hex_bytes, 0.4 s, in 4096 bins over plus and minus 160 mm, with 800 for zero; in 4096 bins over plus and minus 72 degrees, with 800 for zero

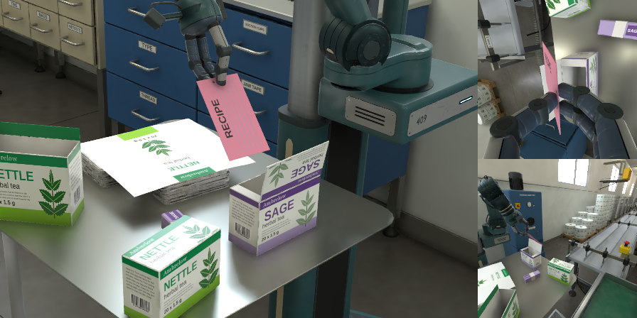R -19 402 1110, 30 85 -43, -55 52 65, 0, tips 0 -6 121, 10 6 123, -10 6 123. Camera 666, 1 43 90, 100 -3 0

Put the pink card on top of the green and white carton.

B688209BAA83885888FFF800800800800800800800800800
